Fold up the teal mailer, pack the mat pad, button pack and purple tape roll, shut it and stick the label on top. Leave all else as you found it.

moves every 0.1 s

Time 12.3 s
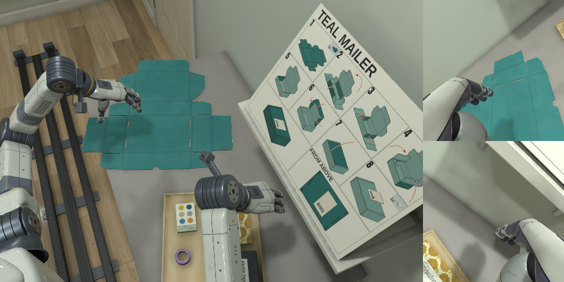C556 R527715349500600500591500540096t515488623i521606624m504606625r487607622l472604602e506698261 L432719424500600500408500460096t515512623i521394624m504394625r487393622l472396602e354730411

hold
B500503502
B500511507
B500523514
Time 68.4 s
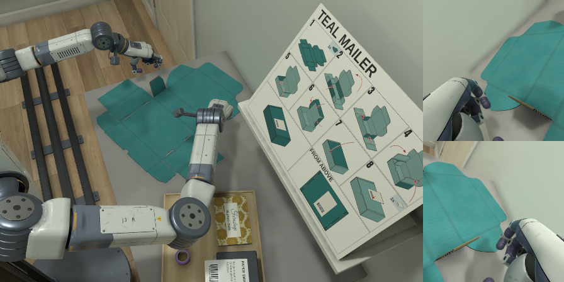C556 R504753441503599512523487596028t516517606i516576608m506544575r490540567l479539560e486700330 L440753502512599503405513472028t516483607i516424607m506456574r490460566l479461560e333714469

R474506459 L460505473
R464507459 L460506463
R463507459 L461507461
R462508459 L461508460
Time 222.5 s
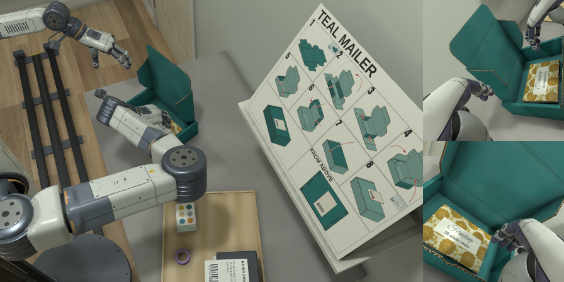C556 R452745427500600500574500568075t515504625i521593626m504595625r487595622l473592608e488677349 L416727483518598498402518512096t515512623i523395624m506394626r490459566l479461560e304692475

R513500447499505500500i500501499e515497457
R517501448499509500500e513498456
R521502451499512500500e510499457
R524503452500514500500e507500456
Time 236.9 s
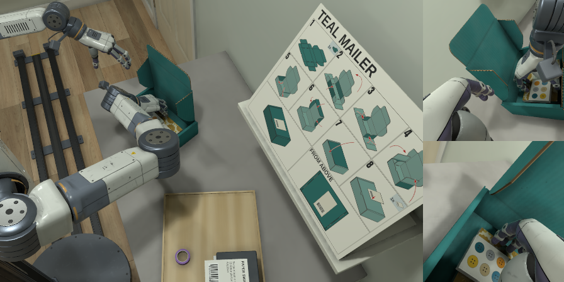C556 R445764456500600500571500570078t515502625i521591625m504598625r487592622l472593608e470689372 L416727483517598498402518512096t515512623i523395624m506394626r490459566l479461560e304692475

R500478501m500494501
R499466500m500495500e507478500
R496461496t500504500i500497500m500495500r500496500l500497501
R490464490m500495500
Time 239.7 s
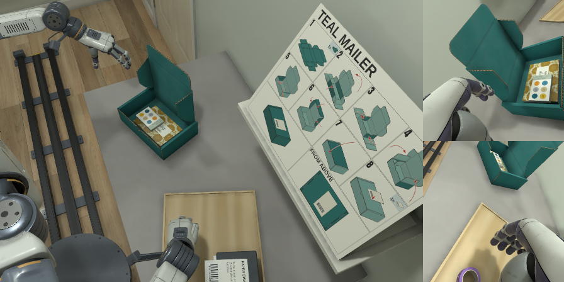C556 R479748335500600500495500600067t515506625i521588626m504588625r487588622l472590609e455665244 L416727483518598498402518512096t515512623i523395624m506394626r490459566l479461560e304692475

hold
R500500500500499500500
R500500501
hold
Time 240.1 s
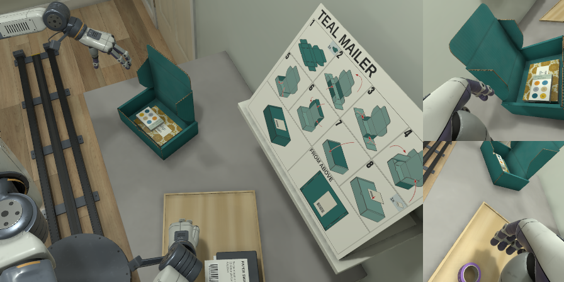C556 R480748334500600500493500600067t515506625i521588626m504588625r487588622l472590609e453665243 L416727483517598498402518512096t515512623i523395624m506394626r490459566l479461560e304692475

hold
hold
hold
hold
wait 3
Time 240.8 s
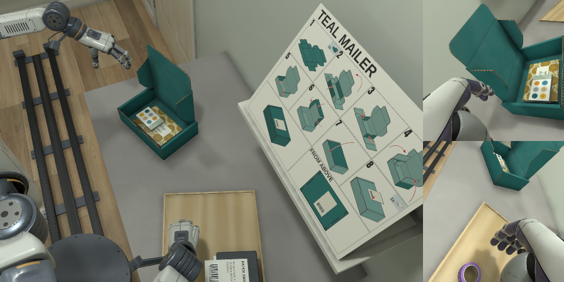C556 R480748334500600500493500600067t515506625i521588626m504588625r487588622l472590609e453665243 L416727483517598498402518512096t515512623i523394624m506394626r490459566l479461560e304692475

hold
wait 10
Re498506499 Le500500500
Re494511497
R500500500e492515496
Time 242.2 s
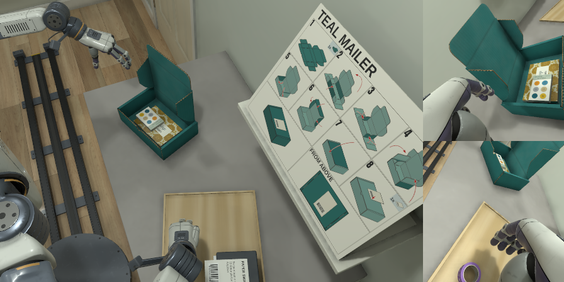C556 R480748334500600500493500600067t515506625i521588626m504588625r487588622l472590609e452667242 L416727483517598498402518512096t515512623i523395624m506394626r490459566l479461560e304692475

Re493517498
Re491520497
Re490521497
Re490522498
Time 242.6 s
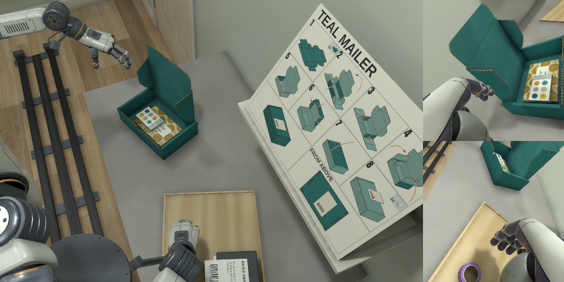C556 R480748334500600500493500600067t515506625i521588626m504588625r487588622l472590609e449675241 L416727483517598498402518512096t515512623i523395624m506394626r490459566l479461560e304692475

Re489524499
Re488527500
Re487529501
Re486532503
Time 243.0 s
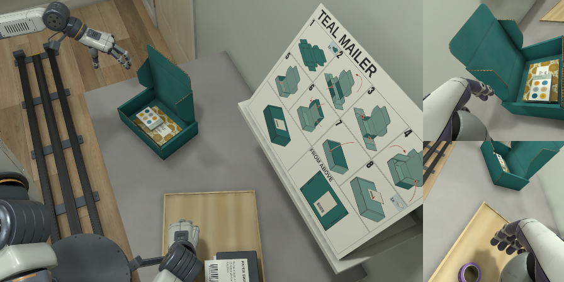C556 R480748334500600500493500600067t515506625i521588626m504588625r487588622l472590609e444686241 L416727483517598498402518512096t515512623i523395624m506394626r490459566l479461560e304692475

Re485534505
Re485536508
Re484538511
Re485536512
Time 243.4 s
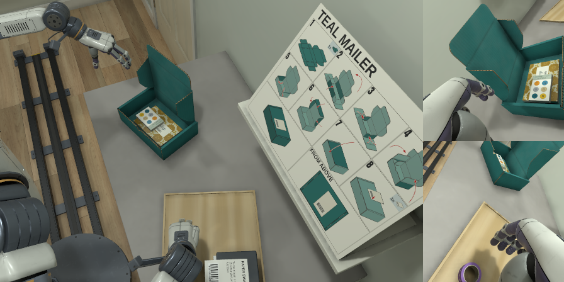C556 R480748334500600500493500600067t515506625i521588626m504588625r487588622l472590609e437700244 L416727483517598498402518512096t515512623i523394624m506394626r490459566l479461560e304692475

Re491525510
hold
hold
hold
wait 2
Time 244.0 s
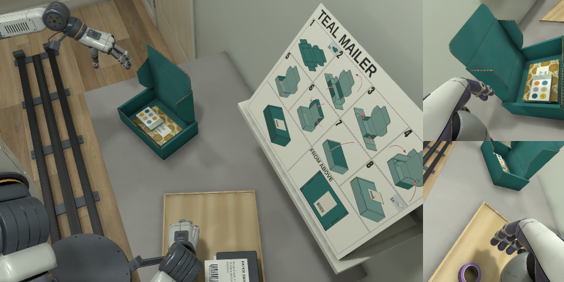C556 R480748334500600500493500600067t515506625i521588626m504588625r487588622l472590609e435707246 L416727483517598498402518512096t515512623i523395624m506394626r490459566l479461560e304692475

R500509499e515463487
R501519499e528437482
R500526499e534436490
R501528500e534448500
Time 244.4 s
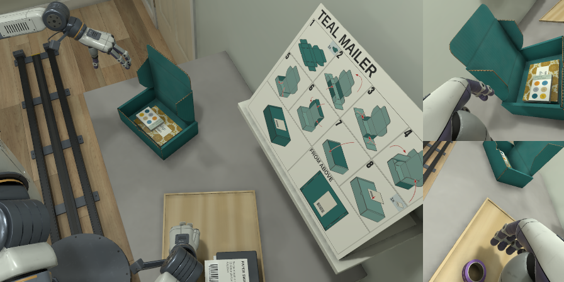C556 R480754334500600500493500600067t515506625i521588626m504588625r487588622l472590609e444688242 L416727483517598498402518512096t515512623i523394624m506394626r490459566l479461560e304692475

R500528500e534459508
R500525500e529470510
R500520499e523480511
R500514499e517486509
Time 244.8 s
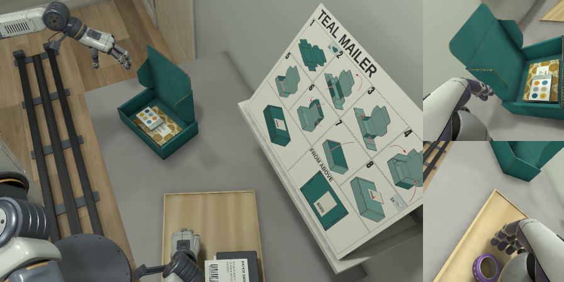C556 R480764334500600500493500600067t515506625i521588626m504588625r487588622l472590609e456675246 L416727483517598498402518512096t515512623i523395624m506394626r490459566l479461560e304692475

R500508500
R500504500
hold
hold
Rt500503500i500496500m500495500r500496500l500494500
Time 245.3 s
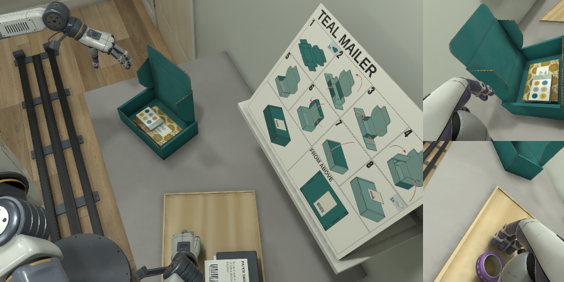C556 R480767334500600500493500600067t515506625i521588626m504588625r487588622l472590609e459673247 L416727483517598498402518512096t515512623i523395624m506394626r490459566l479461560e304692475

hold
Ri500496500m500495500r500496500l500495500
Rt500502500i500495500m500495500r500495500l500495500
Rt500503500m500495500r500495500l500494500
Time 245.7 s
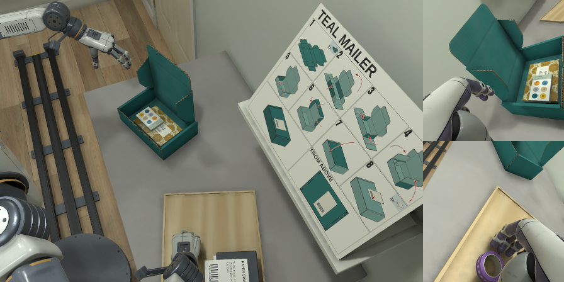C556 R480767334500600500493500600059t515509625i521583626m504582625r487583622l472583609e459673247 L416727483517598498402518512096t515512623i523395624m506394626r490459566l479461560e304692475

Ri500495500m500495500r500495500l500494500
Rt500503500i500495500m500495500r500495500l500494500
Rt500503500i500495500m500495500r500495500l500494500
Rt500504500i500495500m500495500r500494500l500494500
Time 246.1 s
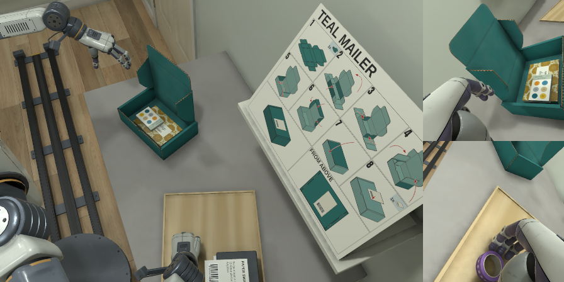C556 R480767334500600500493500600049t515512625i521576626m504576625r487576622l472574609e459673247 L416727483517598498402518512096t515512623i523395624m506394626r490459566l479461560e304692475

Rt500505500i500494500m500495500r500494500l500495500
Rt500505500i500494500m500495500r500494500l500495500
Rt500505500i500494500m500495500r500494500l500495500
Rt500506500i500494500m500495500r500494500l500495500
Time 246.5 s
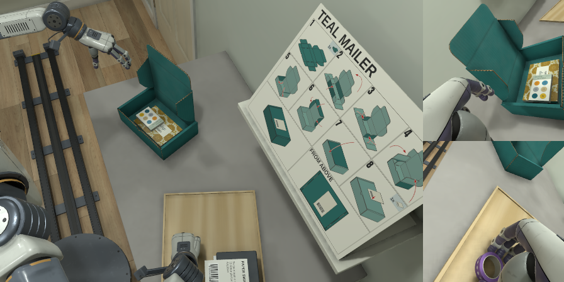C556 R480766334500600500493500600039t515517625i521571626m504570626r487569622l472568609e459673247 L416727483517598498402518512096t515512623i523394624m506394626r490459566l479461560e304692475

Rt500501500i500493500m500500499r500494500l500495500
Rt500513497i500493498m500497498l500499500
Rt502529492i500486495m500493497
Rt503537488i499482494m500490497
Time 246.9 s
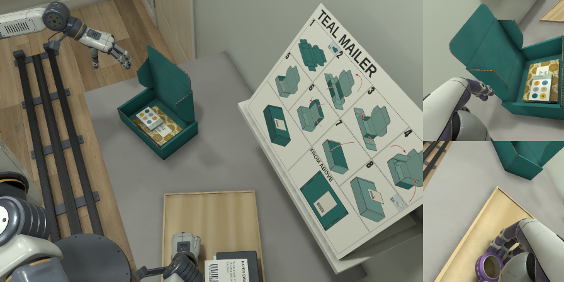C556 R480767334500600500493500600036t515519624i521569626m504570625r487563622l472565609e459673247 L416727483517598498402518512096t515512623i523395624m506394626r490459566l479461560e304692475

Rt503528492i499484495m500491497
Rr500501500
Rm501490497
hold
hold
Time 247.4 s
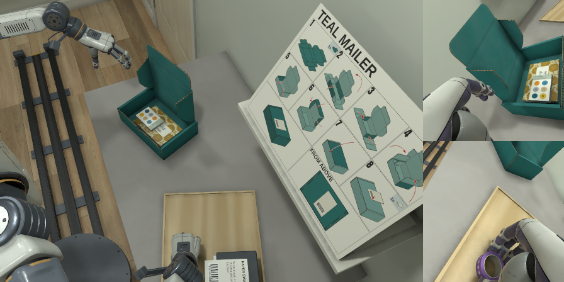C556 R480767333500600500493500600035t515520624i521570626m504570625r487564622l472565609e459673247 L416727483517598498402518512096t515512623i523395624m506394626r490459566l479461560e304692475

hold
hold
R500492500
R500481500e490498493
R499466502e487493491
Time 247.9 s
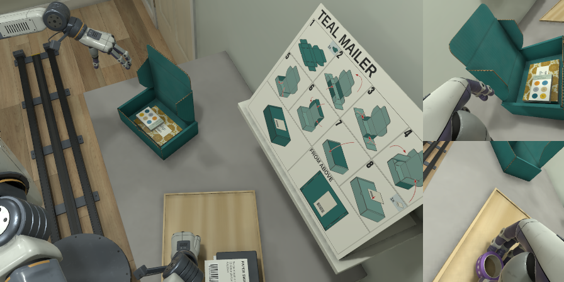C556 R480763334500600500493500600035t515520624i521570626m504570625r487564622l472565609e457673246 L416727483517598498402518512096t515512623i523395624m506394626r490459566l479461560e304692475

R497458506500502500500e488490492
R493465519500506500500t502528492i499482495e500490499
R488478532499509500500t503532490i499480494m500488497e515493508
R485489541499511500500t503536488i499478493m500487496e528497519
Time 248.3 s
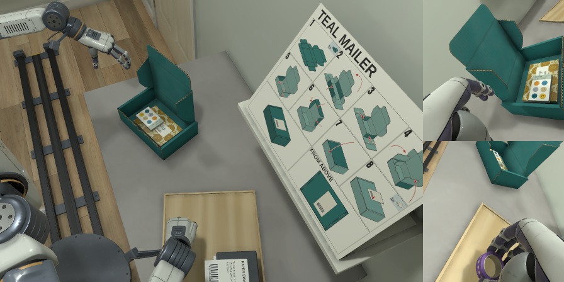C556 R477750340500600499500501600035t515520624i521570626m504570625r487564622l472565609e456669245 L416727483517598498402518512096t515512623i523395624m506394626r490459566l479461560e304692475

R485494544500513500500t503532490i499480494m500488496
R484497545501514500500t502530491i499481494m501489496
R483497544501514500500t503532490i499480494
R482497546500514500500t503538486i500477492m501487495e543501549 Le500501500
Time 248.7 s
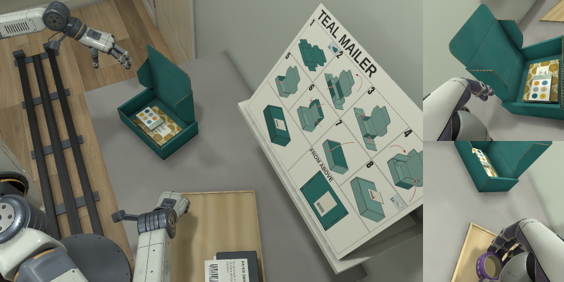C556 R471748358501600499518501598034t515520624i520570625m504570625r487564622l472565609e472667259 L416727483517598498402517512096t515512623i523395624m506394626r490459566l479461560e304691475

R482497549500515500500
R480497552501516501500
R481496553502516500500
R480497552501516500500e528514579
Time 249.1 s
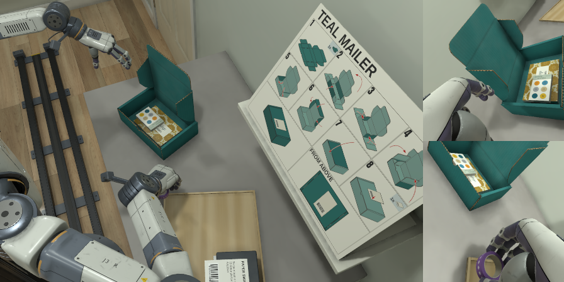C556 R463747379500600499538500592034t514521624i522569625m504570625r487564622l472565609e489672285 L416727483517598498402517512096t515512623i523395624m506394626r490459566l479461560e304692475

R480497552500516500500e521512583
R481496552500515500500t505537486
R482497552500514500500
R485498552500513500500
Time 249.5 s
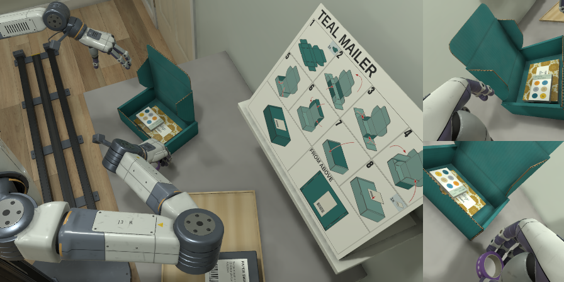C556 R455745400500600500557501582034t515521624i522569625m504570625r487564622l472565609e494677318 L416727483517598498402517512096t515512623i523395624m506394626r490459566l479461560e304692475

R490499553500511499500t505535488i498478493e492508565
R495500554500509499500t504531490i498480494m501487496e489504558
R500501555500506500500t504526493i498483495m501489497e487502550
R503501555501505500500t503528492i498482495e485503544
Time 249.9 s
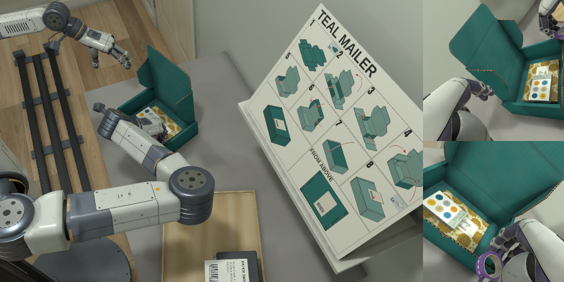C556 R452745422500600499568501574034t516521624i522570626m504570625r487564622l472565609e490680342 L416727483517598498402517512096t515512623i523395624m506394626r490459566l479461560e304692475

R505501555501504500500t503532490i498480494m500488496e483503541
R504501547501503500500t503536488i499478493m500487496
R502501527t503537486i499477492m500487495
R501501508
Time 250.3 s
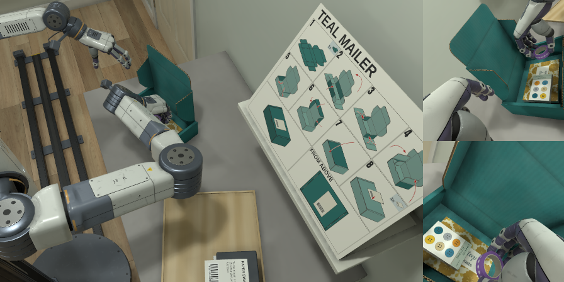C556 R454746440500600499571501570034t516521624i521570626m504570626r487564622l472565609e484681356 L416727483517598498402518512096t515512623i523394624m506394626r490459566l479461560e304692475

Rt503535488i499478493
Rt502527492i500482494m501489496
Rt501525493i500483495m501490497
Rt501526493
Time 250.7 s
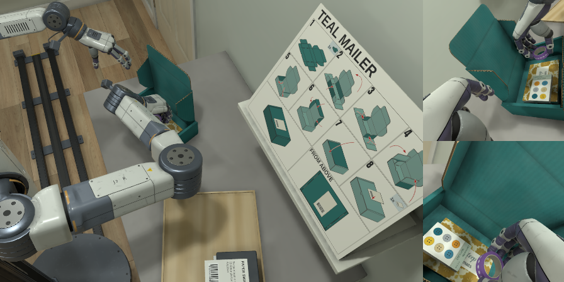C556 R454746440500600500571500571034t516520624i520570625m504570625r487564622l472565609e484681355 L416727483517598498402518513096t515512623i523395624m506394626r490459566l479461560e304692475

hold
R500500500
R500500500
hold
hold
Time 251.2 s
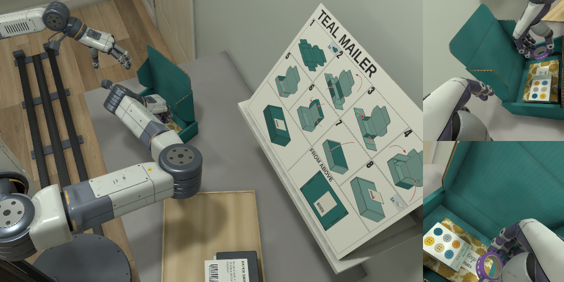C556 R454746440500600500571500571035t516520624i520570625m504570625r487564622l472565609e484681355 L416727483517598498402518512096t515512623i523395624m506394626r490459566l479461560e304692475

hold
hold
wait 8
R507505507
R513511513
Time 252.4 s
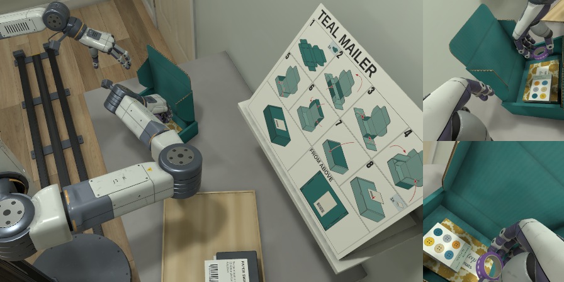C556 R455746441500600500571500571035t516520624i520570625m504570625r487564622l472565609e484681356 L416727483517598498402518512096t515512623i523395624m506394626r490459566l479461560e304692475

R512519511
R506525505t500527493
R501529501e495513503
R500529500m501490496
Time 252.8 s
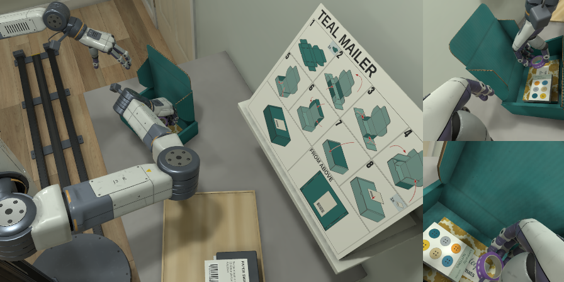C556 R458756444500600500571500571035t514520624i520569625m504570625r487564622l472565609e482686357 L416727483517598498402518512096t515512623i523395624m506394626r490459566l479461560e304692475

R500522500
R500516500
R500511500
R500509499
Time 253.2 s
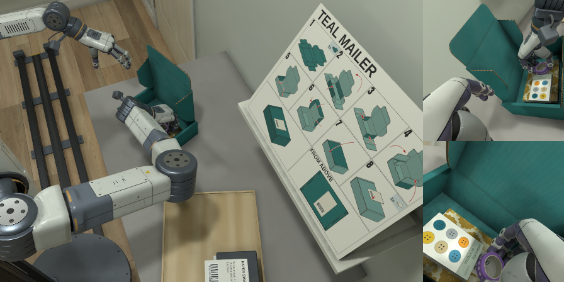C556 R458764444500600500571500571035t513520624i520569625m504570625r487564622l472565609e480690357 L416727483517598498402518512096t515512623i523395624m506394626r490459566l479461560e304692475

R500505500t503527493
hold
Rt504531491i500482495m501489497
Rt505535489i500480494m501488496
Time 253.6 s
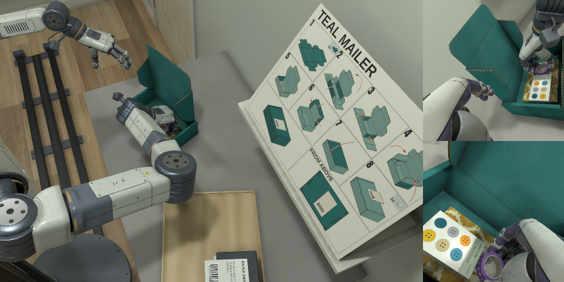C556 R458764444500600500571500571035t513520624i521569625m504570625r487564622l472565609e480691357 L416727483517598498402518512096t515512623i523394624m506394626r490459566l479461560e304692475

Rt505538486i499479493m501487495
Ri499479493
hold
Rt506537487
hold
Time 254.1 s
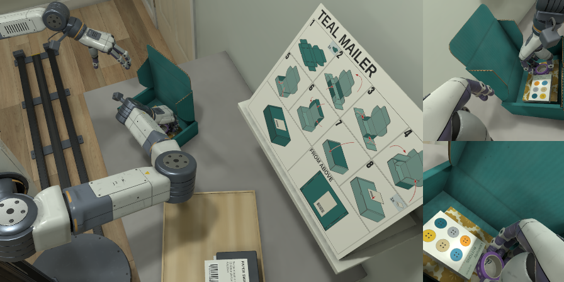C556 R458764444500600500571500571034t514521624i522569625m505570625r487564622l472565609e480691357 L416727483517598498402518512096t515512623i523395624m506394626r490459566l479461560e304692475

hold
hold
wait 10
Rt505533489i498481494m500488496
Rt502514497i499492498m500495499
